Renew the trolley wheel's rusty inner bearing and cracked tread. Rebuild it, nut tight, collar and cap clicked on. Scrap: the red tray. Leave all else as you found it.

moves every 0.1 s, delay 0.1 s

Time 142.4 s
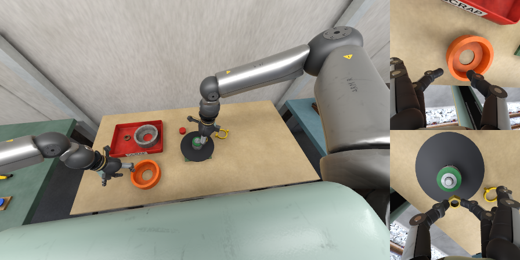C556 R514640334500600500535500594018t500481644i523584643m500516646r477584643e581533328 L420654297521598506593479529045t500532645i523401632m500469646r477397629e358547248 E493556

R480497502500490500500i500498501r500505497
R493504500500495501500
R499503499
hold
hold
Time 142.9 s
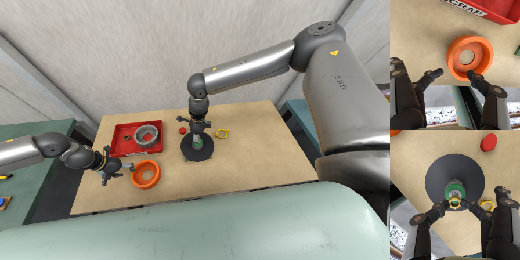C556 R506638336500600500521500598018t500481644i523582644m500516646r477588641e571532330 L420654297520598506593479529045t500532645i523401632m500469646r477397629e358547248 E493556

hold
hold
R502502499
R503505500
R502507500
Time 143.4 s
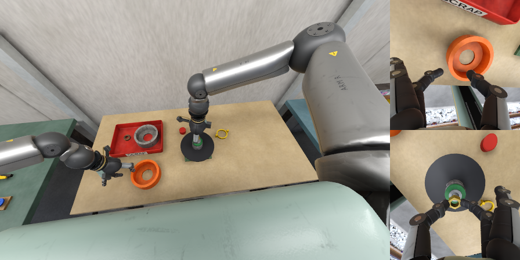C556 R506640336500600500521500598018t500481644i523582644m500516646r477588641e572533330 L420654297521598506593479529045t500532645i523401632m500469646r477397629e358547248 E493556

R502506499
R501505499
R501504499500502500500
R501503499500512500500
R501500499501524500500e498502500
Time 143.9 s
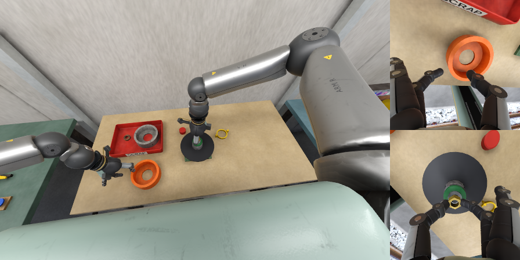C556 R507643336500600500524500597018t500481644i523582644m500516646r477588641e571534330 L420654297521598506593479529045t500532645i523401632m500469646r477397629e358547248 E493556

R501500499501539500500
R501500498500549500500
R501500498500553501500
R501500498500555501500
R501500498500554501500
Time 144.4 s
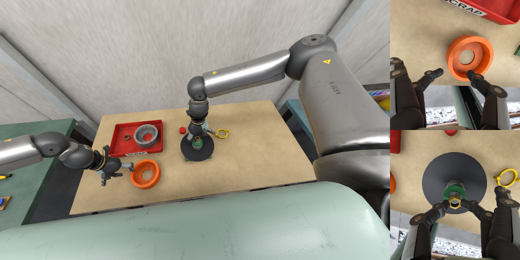C556 R507642335500600500592500538018t500481644i523582644m500517646r477588641e573539330 L420653297521598506593479529045t500532645i523401632m500469646r477397629e358547248 E493556

R501500498500553500500e499501501
R501500498501554500500e498497501
R501501498501554500500e497502500
R501500498500554501500e499499500
R501500498500553501500 Le500499502
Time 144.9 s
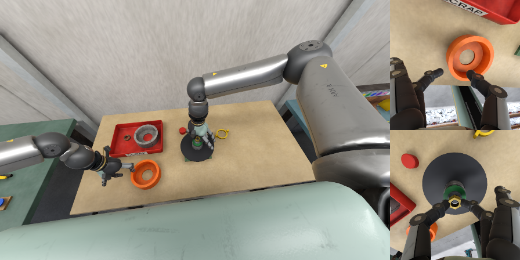C556 R506643335500600500581500442018t500481644i523582644m500516646r477588641e573541331 L420654297521598506593479529045t500532645i523401632m500469646r477397629e358547248 E493556

R500501498500554501500e497499500
R500500498500554501500e497497500
R500500498500554500500
R500500498500553501500e500503500
R500500499501554501500e498500500
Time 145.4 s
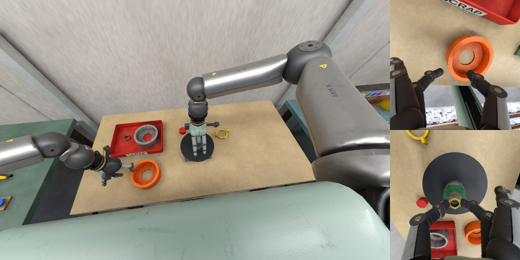C556 R506643335500600500503500400018t500481644i523582644m500516646r477588641e573541330 L420654297521598506593479529045t500532645i523401632m500469646r477397629e358547248 E493556

R500500499501550500500
R500500498500532500500
hold
hold
hold
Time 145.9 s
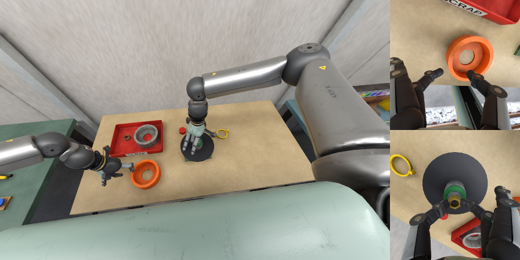C556 R506643335500600500447500415018t500481644i523582644m500516646r477588641e573542330 L420654297521598506593479529045t500532645i523401632m500469646r477397629e358547248 E493556

hold
R500500498500500500500t500510496m500485494
Rt500501500m500499500
Rt500499500m500501500
R501500499
Rm500501500
R501500498500497501500t500500499m500501500
R500499495500487500500t500496500i500501499m500505500r500501499e499495501
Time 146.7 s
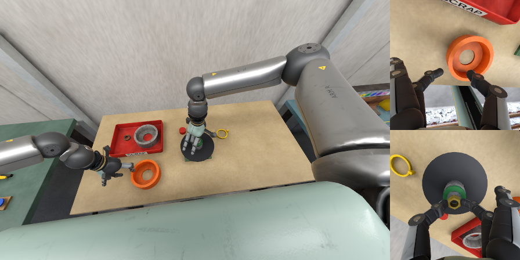C556 R506643335501600500446500416022t500478645i523582644m500518646r477588641e573542331 L420654297521598506593479529045t500532645i523401632m500469646r477397629e358547248 E493556

R499499492500474500500t500491500i500511493m500509500r500507495e494492500
R501499492500459500500t500487500i500514492m500512501r500509493e497491500
R504499493500448500500t500485499i500513491m500513500r500508494e498489499
R506498496500444500500t500483498i500511492m500513500r500510492
R509499497500443499500t500487499i500508494m500512500r500510492
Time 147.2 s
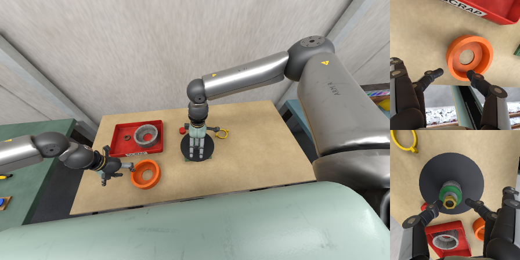C556 R506642333500600500502500400048t500465645i523594636m500530647r477593637e572538330 L420654297521598506593479529045t500532645i523401632m500469646r477397629e358547248 E493556

R510499500500444500500t500491500i500505495m500512500r500507494
R511500502499443500500t500492501i500502498m500512500r500504496e502486498
R511499505500443499500t500491501i500502498m500512500
R509499507500443500500t500490501i500504496m500512500r500504497
R506499509500443500500t500493500m500508500r500503498
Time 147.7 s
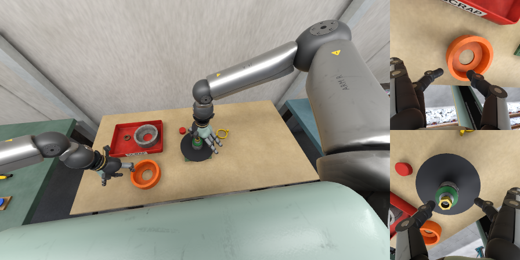C556 R511643333500600500589500455082t500449645i523600632m500548647r477599632e573531329 L420654297521598506593479529045t500532645i523401632m500469646r477397629e358547248 E493556

R505499511500443500500r500503497
R501499511500443499500r500501499e488487499
R496499511500443499500e483486499
R493499510500444500500r500503498e480486498
R492499507500448500500e482489498
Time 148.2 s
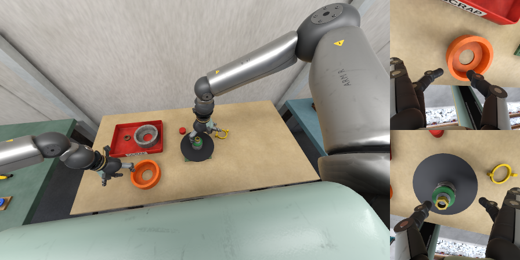C556 R511643339500600500581500558095t500443645i523600632m500556647r477601631e569524328 L420654297520598506593479529045t500532645i523401632m500469646r477397629e358547248 E493556

R495498504500467500500r500501499
R499499500500488500500
R502500499
hold
hold
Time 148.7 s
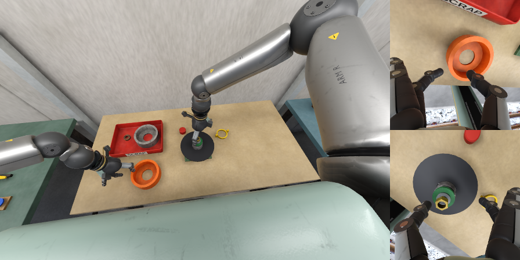C556 R509643342500600500542500591096t500442645i523600632m500556647r477603629e564520328 L420654297521598506593479529045t500532645i523401632m500469646r477397629e358547248 E493556

hold
R499499509
R498499518
R499500519
R502500516
